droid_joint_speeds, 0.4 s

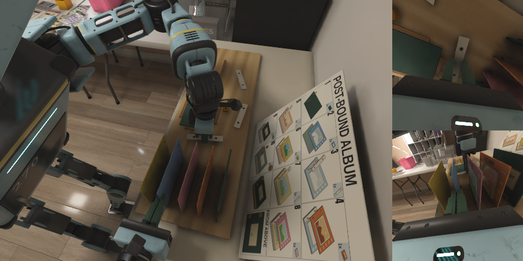R joints 99 53 -86 118 -31 21 -84, 450 -32 903, 7 98 -18, 100 -6 4, 1. L joints 135 40 -107 103 -82 80 -113, 516 197 864, -1 1 -100, 11 -99 -1, 19. Torso joints 336. Camera 589 -180 1436, -15 56 -81, 98 21 -4

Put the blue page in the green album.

[0.48, 0.04, -0.17, 0.14, 0.07, -0.07, 0.35, 1.00, 0.10, 0.46, 0.05, 0.12, 0.03, 0.19, -0.44, 1.00, 0.008]
